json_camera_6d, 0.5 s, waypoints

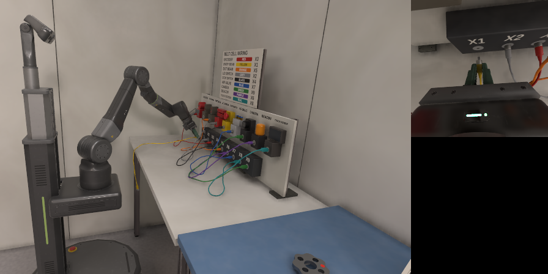R -57 -8 1730, 46 78 42, 37 26 -89, 12. Base. Camera 1328, 7 -97 -25
{"arm": {"position": [-0.057, -0.008, 1.730], "rotation": [0.804, -0.568, 0.174, 0.374, 0.257, -0.891], "gripper": 0.012}, "base": [0.000, 0.000, 0.000]}

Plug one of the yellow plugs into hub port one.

{"arm": {"position": [-0.051, -0.009, 1.733], "rotation": [0.802, -0.569, 0.182, 0.382, 0.255, -0.888], "gripper": 0.000}, "base": [0.000, 0.000, 0.000]}
